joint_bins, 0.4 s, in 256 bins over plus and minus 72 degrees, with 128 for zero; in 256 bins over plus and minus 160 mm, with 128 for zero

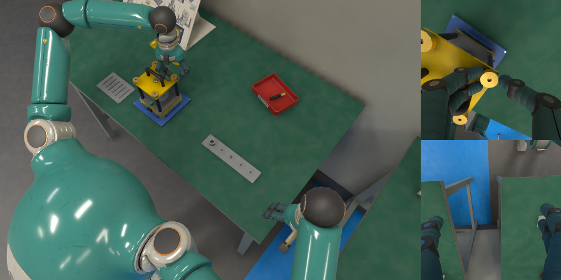R joints 115 127 -54 119 122 -108 -61, 322 -427 203, 1 1 -100, 0 100 1, 126, tips 0 -75 146, 12 74 147, -12 74 147. L joints 150 69 -100 99 -62 88 -3, 512 163 153, 0 0 -100, 49 -87 0, 20, tips 0 19 144, 12 -18 146, -12 -18 146. Torso joints 320. Base. Camera 97 -376 968, 33 31 -89, 65 -76 -2

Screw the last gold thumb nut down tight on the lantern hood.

128 128 128 128 128 128 128 255 128 128 128 128 128 128 128 128 128 128 128 128 128 128 128 128 0 128 108 119 128 144 122 128 144 122 128 128 128 128
